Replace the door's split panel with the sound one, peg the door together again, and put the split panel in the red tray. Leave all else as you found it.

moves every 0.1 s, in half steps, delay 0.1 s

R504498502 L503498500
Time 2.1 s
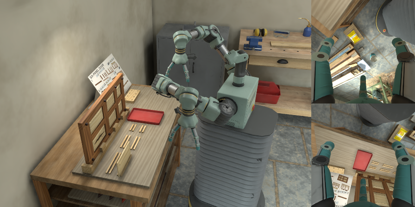C532 R534714671500600500453500412142t500418647i571541647m429541647e586664717 L534733538500600500547500588142t500582647i571459647m429459647e506690599

R504494502 L503494500
R503486500e496492498 L503486500e498492504
R503474500e496478498 L504474502e498480504
R503462500e496464501 L504460502e498466504
R504450502e497454500 L504448502e498456504
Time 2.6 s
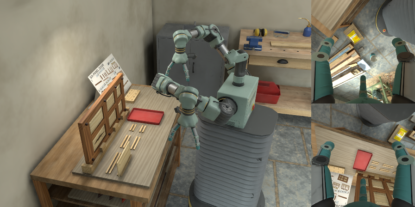C532 R534711671501600500453500412142t500418647i571541647m429541647e586661717 L534731538500600500547500588142t500582647i571459647m429459647e506686599

R504438502e499448496 L503438500e501446504
R504434502e500444494 L503434500e502444506
R503438500e499446496 L503438500e501446504
R503444500e496448498 L503442500e498450504
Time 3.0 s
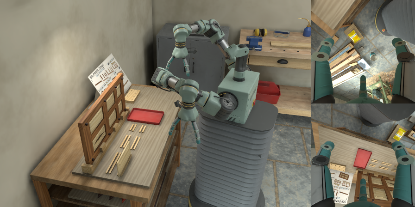C532 R534701671501600500453500412142t500418647i571541647m429541647e586652716 L534721538500600500547500588142t500582647i571459647m429459647e507677599

R503446500e494450500 L503444500e498450504
R503444500e497450500 L503444500e498450504
R504446502e497450500 L504446502e498452504
R504446502e497450500 L504444502e498452504
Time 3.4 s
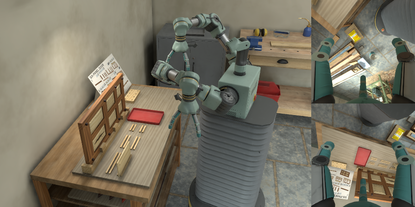C532 R534692671501600500453500412142t500418647i571541647m429541647e586643716 L534712538500600500547500588142t500582647i571459647m429459647e507667599

R504444502e497450500 L504444502e498452504
R504446502e497450500 L503446500e498452504
R503446500e496450498 L503446500e498452504
R503446500e496450498 L503446500e498452504
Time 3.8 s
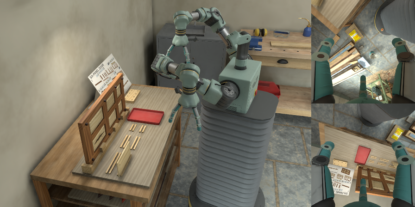C532 R534683671501600500453500412142t500418647i571541647m429541647e586634716 L534703538500600500547500588142t500582647i571459647m429459647e507658599

R503446500e494450500 L504446502e498454504
R504446502e496450501 L504444502e498452504
R504448502e496450501 L504446502e497454503
R504446502e497448500 L503444500e498452504
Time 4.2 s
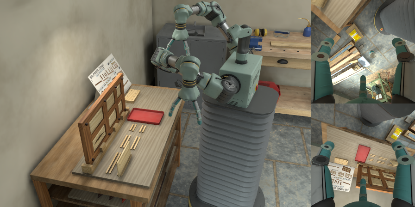C532 R534674671501600500453500412142t500418647i571541647m429541647e586625716 L534694538500600500547500588142t500582647i571459647m429459647e507650599

R504446502e497450500 L503446500e497452503
R506450500e496452501 L503450500e495456504
R506460500e491456505 L504460502e493464504
R503474500e493470504 L504472502e493476504
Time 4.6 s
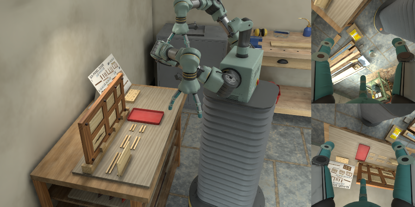C532 R534666671501600500453500412142t500418647i571541647m429541647e586616717 L534685538500600500547500588142t500582647i571459647m429459647e506641599

hold
hold
R504496502
hold
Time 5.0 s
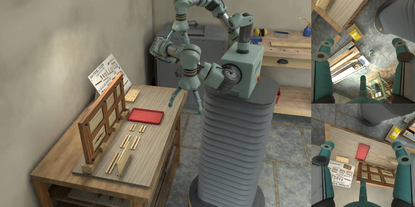C532 R534664671501600500453500412142t500418647i571541647m429541647e586614717 L534683538500600500547500588142t500582647i571459647m429459647e506640599

hold
hold
hold
B501501504
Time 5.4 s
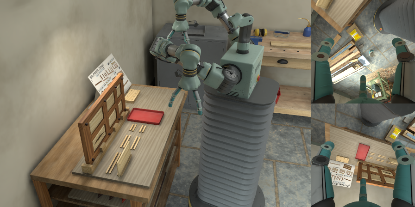C532 R534664671501600500453500412142t500418647i571541647m429541647e586614717 L534683538500600500547500588142t500582647i571459647m429459647e506640599

B502503513
B504506524
B507509535
B509512545
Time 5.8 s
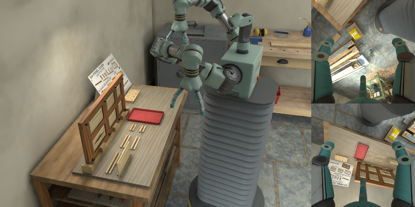C532 R530664666500600500457500410142t500418647i571541647m429541647e577614713 L538683534500600500543500590142t500582647i571459647m429459647e506640590

B510514554
B511516562
B512517569
B512519574
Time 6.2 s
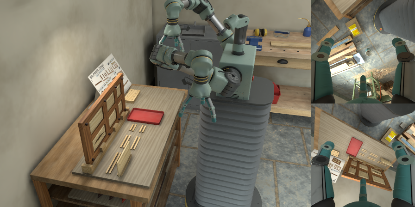C532 R518664646501600500473500404142t500418647i571541647m429541647e556614700 L547683517500600500527500596142t500582647i571459647m429459647e508640566

B513520577
B514520579
B514520580
B513521579
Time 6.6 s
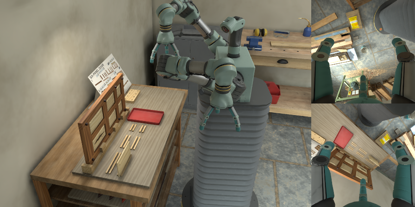C532 R509664616501600500496500400142t500418647i571541647m429541647e533614678 L568683497500600500504500600142t500582647i571459647m429459647e517639536

B513520576
B512518572
B511516566
B510515558
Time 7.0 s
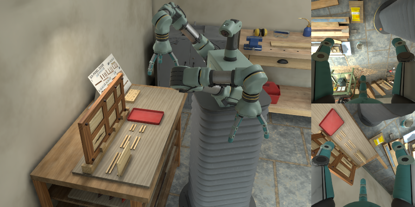C532 R506664586501600501518500402142t500418647i571541647m429541647e516614653 L590683484500600501481500598142t500582647i571459647m429459647e532639511

B509513550
B508510541
B506507530
B504505519
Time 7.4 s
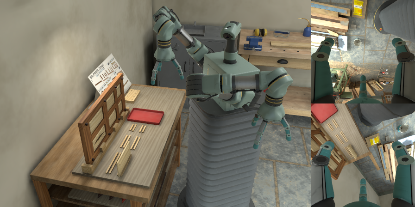C532 R508664568500600500532500405142t500418647i571541647m429541647e509614637 L606683478500600500468500595142t500582647i571459647m429459647e542639499

B501502509
hold
hold
hold
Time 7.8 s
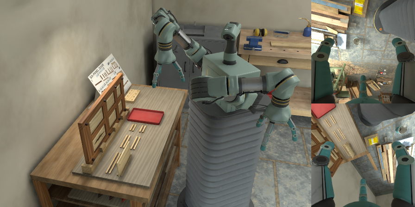C532 R509664565500600500534500406142t500418647i571541647m429541647e509614635 L608683478500600500465500594142t500582647i571459647m429459647e544639497

hold
hold
hold
hold
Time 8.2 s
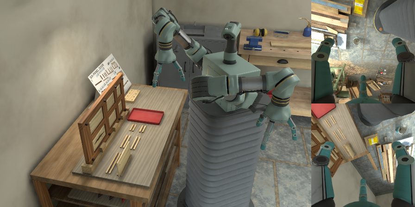C532 R509664565500600500534500406142t500418647i571541647m429541647e509614635 L608683477500600500465500594142t500582647i571459647m429459647e544640497

hold
hold
hold
hold
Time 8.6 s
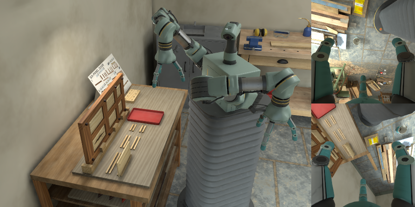C532 R509664565500600500534500406142t500418647i571541647m429541647e509614635 L608683478500600500465500594142t500582647i571459647m429459647e544639497

hold
hold
hold
hold
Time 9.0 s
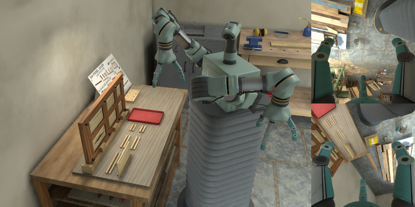C532 R509664565500600500534500406142t500418647i571541647m429541647e509614635 L608683477500600500465500594142t500582647i571459647m429459647e544639497

hold
hold
hold
R483504514492498499500t500507500i494496500m506496500
R460512527483496499500t500512500i490494500m510494500
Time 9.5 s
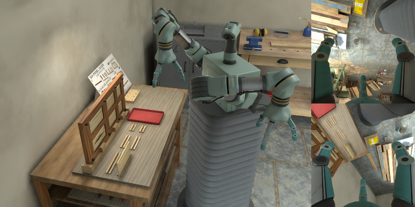C532 R509664565500600500534500406142t500418647i571541647m429541647e508614636 L608683478500600500465500594142t500582647i571459647m429459647e544639497

R433522542470494496500t500511500i490494500m510494500
R414530553462494496500t500509499i491495499m509495499
R404538557456494495500t500506500i491495500m509495500
R404542557455494497500t500505500i490495500m510495500
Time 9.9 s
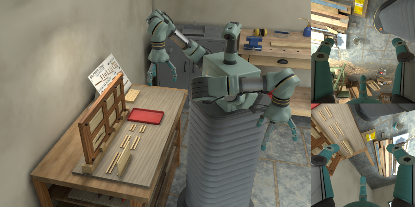C532 R497668571502599483537484409118t500432647i558533647m442533647e497624653 L608683477500600500465500594142t500582647i571459647m429459647e544639497

R411546553453492498500t500506500i490494500m510494500
R417548551455494500500t500507500i490494500m510494500
R424550547453494501500t500508500i490494500m510494500
R429552546453496501500t500508500i490494499m510494499
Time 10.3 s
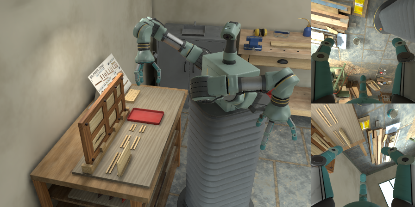C532 R482676579505591458540460418096t500440647i546527647m454527647e490641674 L608683478500600500465500594142t500582647i571459647m429459647e544639497

R432554543452498502500t500508500i490494495m510494495
R436556542452500502500t500508500i490494491m510494491
R442556537453502504500t500509500i488493487m512493487
R445558531453504504500t500511496i490494490m510494490
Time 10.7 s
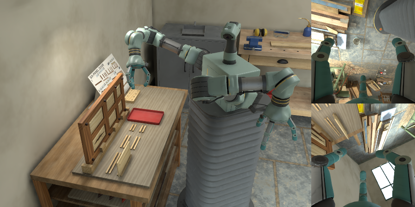C532 R470685585504575434542439433069t500450647i533519640m467519640e489660691 L608683478500600500465500594142t500582647i571459647m429459647e544639497

R450558525453506506500t500512492i490495494m510495494
R455560518453506506500t500512488i491495498m509495498
R461558507454508508500t500512490i495497500m505497500
R465558499454510508500t500510493i496498500m504498500
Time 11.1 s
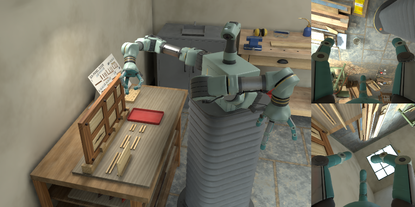C532 R461695589500555416543425450041t500465637i521512633m479512633e492677701 L608683478500600500465500594142t500582647i571459647m429459647e544639497

R467558489455516510500t500508497
R469560482458520510500t500506499
R468562475462524511500t500505500
R467562471465528512500t500495502i497498499m503498499
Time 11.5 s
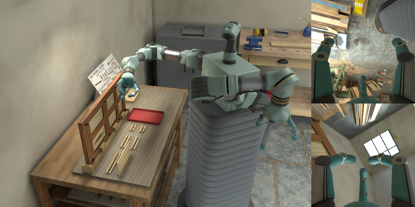C532 R455704587490532406544417467030t500475633i519511633m481511633e494692704 L608683478500600500465500594142t500582647i571459647m429459647e544639497

R473554465468528512500t500502500i500499500m500499500
R483544462472526511500i501500500m499500500
R490534458477524510500t500505499
R492526460481524511500i501501500m499501500
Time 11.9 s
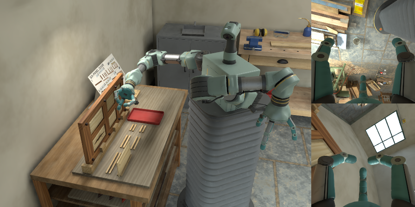C532 R449714581473514405545414475028t500477633i519510632m481510632e492694700 L608683478500600500465500594142t500582647i571459647m429459647e544639497

R486526459486528512500
R480530459492534512500e461484428
R476528454498540510500e459490413
R475522453504544510500e461496406
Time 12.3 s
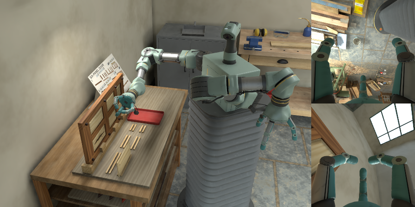C532 R447718573458504409546415475029t500478633i519511632m481511632e485690689 L608683478500600500465500594142t500582647i571459647m429459647e544639497

R478516453508546509500e465498401
R482510452511548509500
R485504455512548508500
R487500458515546508500
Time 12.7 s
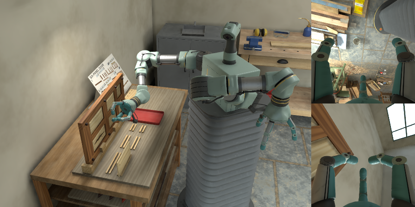C532 R442721565436504423542419460029t500478633i519511632m481511632e480690672 L608683478500600500465500594142t500582647i571459647m429459647e544639497

R487498464517546507500
R487494466517546507500e490518397
R488494471517546507500e496522398
R489490472517544507500e502524398
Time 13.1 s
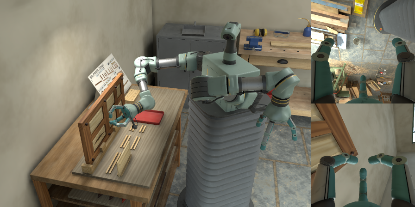C532 R438722559418508443533425443029t500478633i519511632m481511632e478693656 L608683478500600500465500594142t500582647i571459647m429459647e544639497

R492490475519544507500e507530401
R493488480519544507500e511532403
R494486484519544507500e517534403
R494486487517544507500e521534408
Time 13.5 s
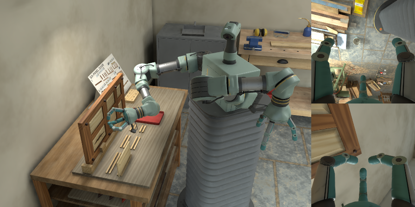C532 R436720555406509467519433428029t500478633i519511632m481511632e479698640 L608683477500600500465500594142t500582647i571459647m429459647e544639497

R495484491517544507500
R498484494518544508500
R496482498518544508500
R490484501518544508500
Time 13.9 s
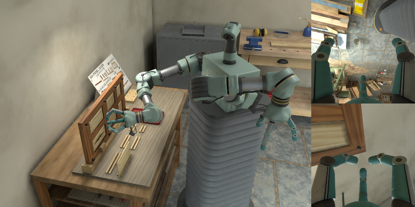C532 R434718554401507492502442419029t500478633i519511632m481511632e483705626 L608683477500600500465500594142t500582647i571459647m429459647e544639497

R472492501517542507500
R443504499514538507500e533492419
R425514499508530506500e528476423
R421516500502522506500e528472431
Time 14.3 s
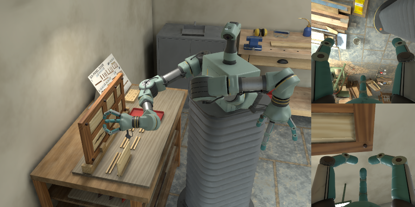C532 R428718554401503517484450415029t500478633i519511632m481511632e489706612 L608683477500600500465500594142t500582647i571459647m429459647e544639497

R432512501501514504500e526478441
R449508502500510503500e526486454
R469504503e518492466
R484498503
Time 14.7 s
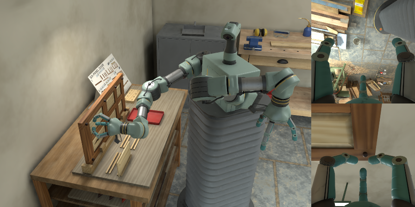C532 R417721554404500526477450416029t500478633i519511632m481511632e493703604 L608683477500600500465500594142t500582647i571459647m429459647e544639497

hold
hold
hold
hold
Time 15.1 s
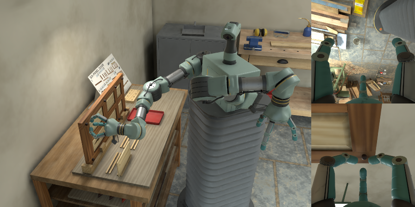C532 R415721554404500527477450416029t500478633i519511632m481511632e493702604 L608683478500600500465500594142t500582647i571459647m429459647e544639497

hold
R504496507
R505494509
hold
R504496507
hold
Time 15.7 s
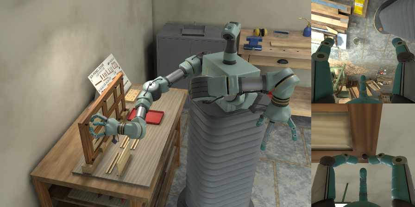C532 R416720554404500526477450416029t500478633i519511632m481511632e492702605 L608683478500600500465500594142t500582647i571459647m429459647e544639497

hold
hold
R491498502
R479498503
R470498505
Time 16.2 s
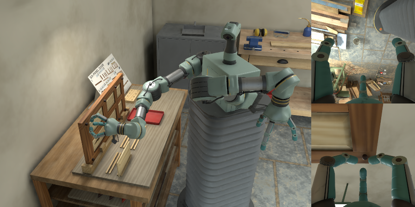C532 R414721554404500527477450416029t500478633i519511632m481511632e493702604 L608683478500600500465500594142t500582647i571459647m429459647e544639497

R470498508
R474498509
R479496510
R487496509
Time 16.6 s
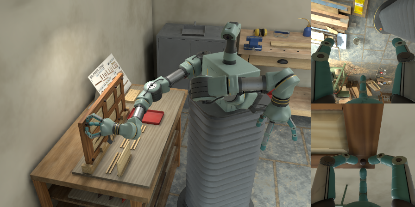C532 R409721555404500527477450416029t500478633i519511632m481511632e494701602 L608683477500600500465500594142t500582647i571459647m429459647e544639497

hold
hold
hold
hold
hold
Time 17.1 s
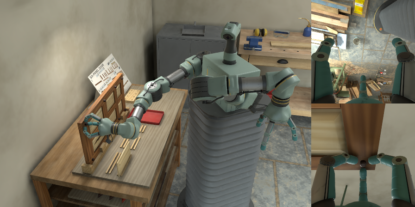C532 R408721555404500526477450416029t500478633i519511632m481511632e494701601 L608683477500600500465500594142t500582647i571459647m429459647e544639497

Rt500504500i497498500m503498500
Rt500505500i496498500m504498500
Rt500505500i496498500m504498500
Rt500504500i496498500m504498500
Rt500504500i496497500m504497500
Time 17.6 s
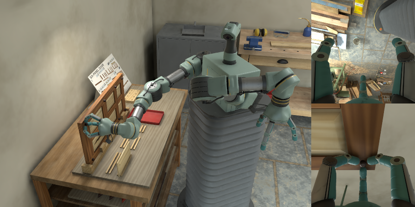C532 R408721555404500526477450416020t500483633i516509632m484509632e494701601 L608683478500600500465500594142t500582647i571459647m429459647e544639497

Rt500504500i496497500m504497500
Rt500504500i496497500m504497500
Rt500499500i496498500m504498500
Rt500501498i498499498m502499498
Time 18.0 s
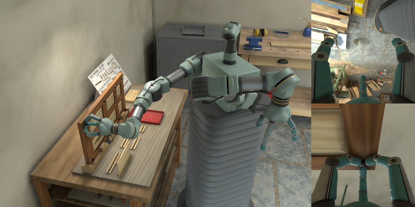C532 R408721555404500526477450416012t500486633i512507633m488507633e494701601 L608683478500600500465500594142t500582647i571459647m429459647e544639497

Rt500504496i494497495m506497495
Rt500507495i492495493m508496493
hold
R507496505
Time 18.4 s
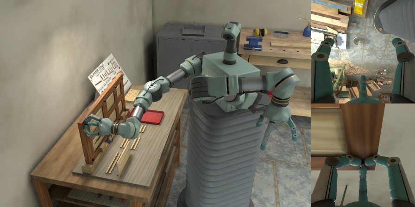C532 R408721555404500526477450416010t500487631i511506632m489506632e494701601 L608683477500600500465500594142t500582647i571459647m429459647e544639497

R518496503t500505497
R533496498
R543498495m507496495
R547500496
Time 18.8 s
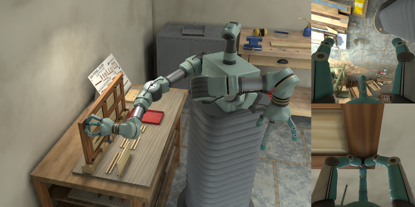C532 R411721554404500526477450416010t500487631i511506631m489506631e493702603 L608683478500600500465500594142t500582647i571459647m429459647e544639497

R545506512499500496500
R541514536496500490500e476514542
R536522569494502484500e463520580
R536528596494502481500e460532603
